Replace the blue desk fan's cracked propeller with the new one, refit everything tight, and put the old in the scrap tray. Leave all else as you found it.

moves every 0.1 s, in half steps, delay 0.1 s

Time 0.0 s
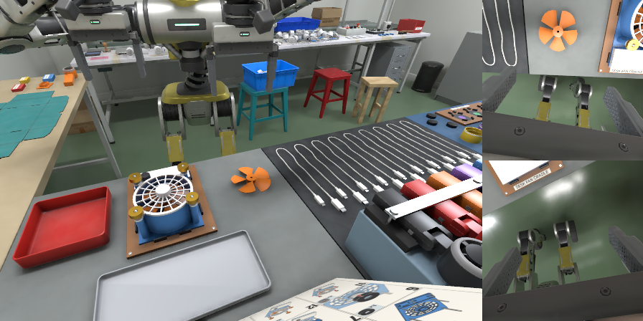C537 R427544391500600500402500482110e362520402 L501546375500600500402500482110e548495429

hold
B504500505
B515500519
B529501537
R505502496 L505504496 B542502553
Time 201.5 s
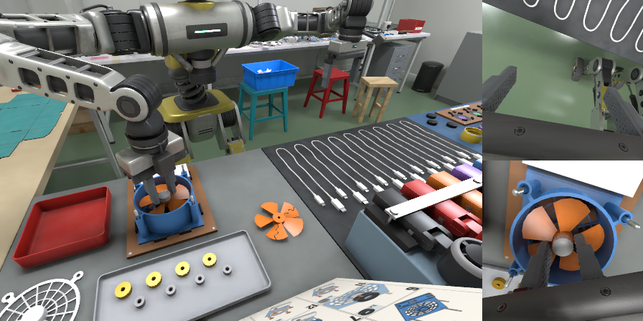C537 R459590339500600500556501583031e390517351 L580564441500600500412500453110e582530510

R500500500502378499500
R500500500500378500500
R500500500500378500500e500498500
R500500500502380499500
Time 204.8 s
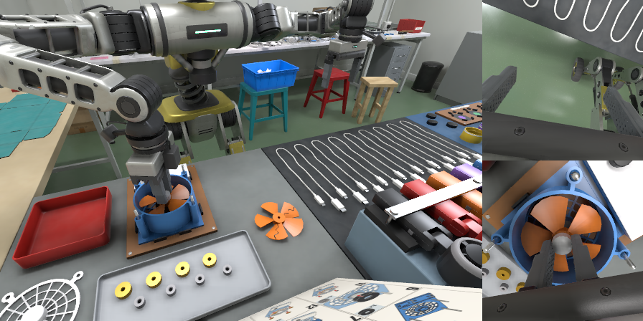C537 R459590339501600500528500596023e390517351 L580564441500600500412500453110e582530510

R495500502501622502500
R495500504501622502500e500498500
R497500503501620502500
R497500503501620502500
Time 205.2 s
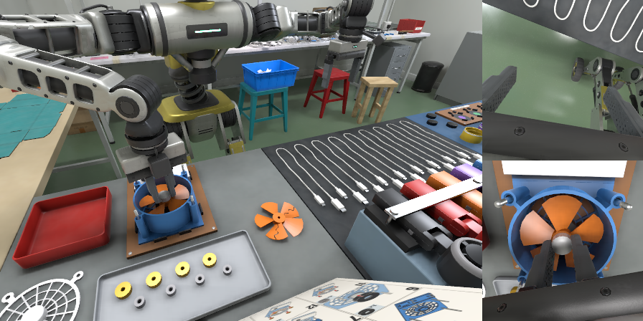C537 R459590339501600499588500548023e390517351 L580564441500600500412500453110e582530511

R498500505501622502500e500496500
R498500505501622502500
R498500505501620502500
R500500504500612500500e500496500
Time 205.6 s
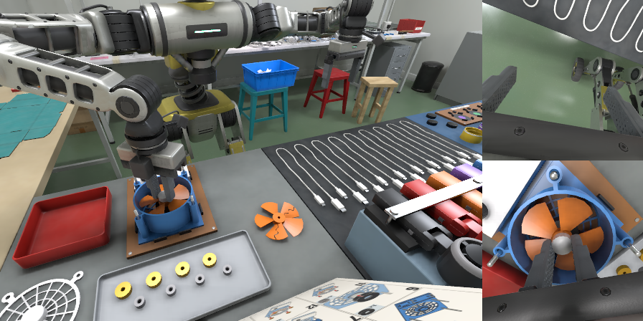C537 R459590339500600499593500462023e390517351 L580565441500600500412500453110e582530510

R500500504500572500500
hold
R500500504503504501500
hold
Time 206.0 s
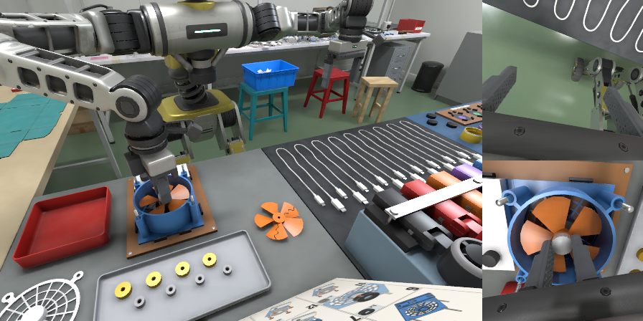C537 R459590339500600499560499420023e390517351 L580564441500600500412500453110e582530510

hold
R500500504500486500515
R502500504500468500508
R502500504503432501500
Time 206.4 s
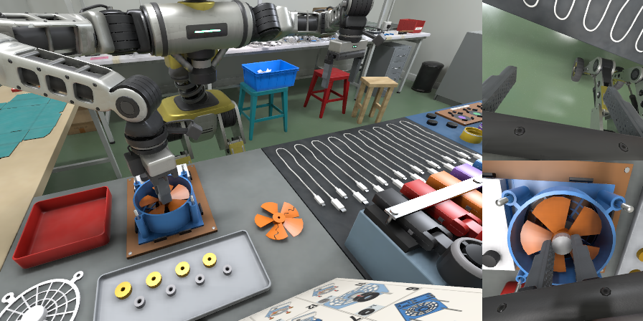C537 R459590339500600499562499421023e390517351 L580564441500600500412500453110e582530510

R500500504503398501500
R500500504502380499500e498500501
R500500504503376501500
R500500504503376501500
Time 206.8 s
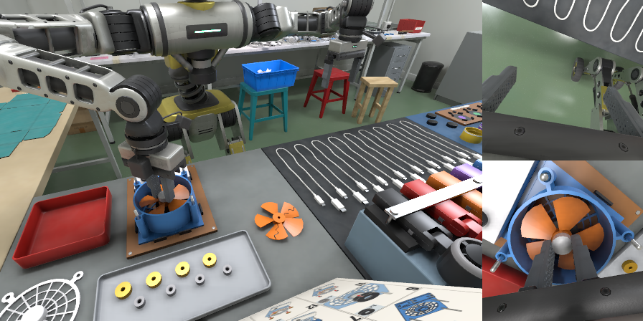C537 R459590339500600499596500474028e390517351 L580564441500600500412500453110e582530510

R500500500500378500500e498498501
R500500500500378500500
R500500500500378500500
R500500500502378499500
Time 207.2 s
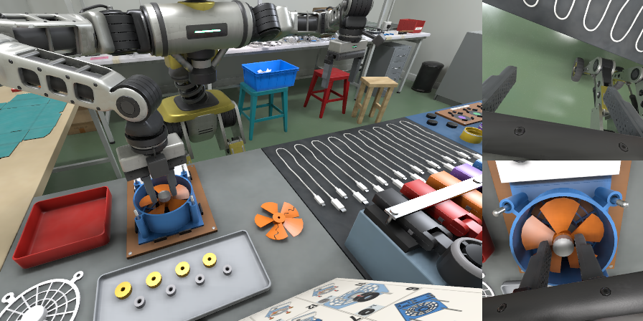C537 R459590340500600500573500569031e390517351 L580564441500600500412500453110e582530510

R500500500502378499500e498494501
R500500500500378500500
R502500499500378500500
R500500500500380500500
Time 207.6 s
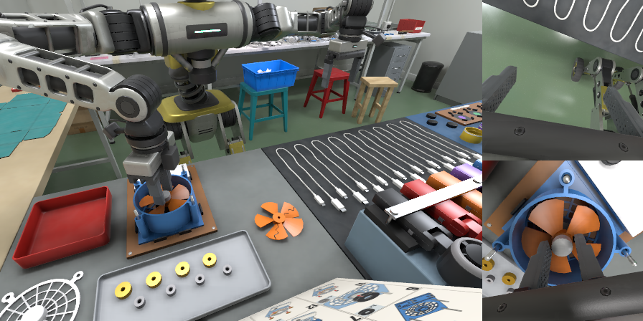C537 R459590340500600500503500600031e390517351 L580564441500600500412500453110e582530510

R500500500502380499500
R500500500502378499500e498494501
R500500500500378500500
R500500500500378500500
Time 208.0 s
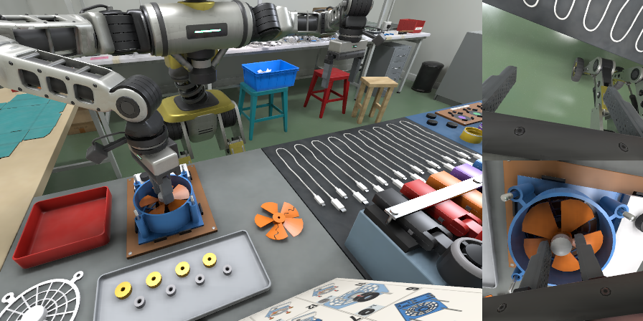C537 R459590340500600500424500565031e390517351 L580564441500600500412500453110e582530510

R500500500500378500500
R499500498500380500500e500500500
R500500500500380500500
R500500500500378500500
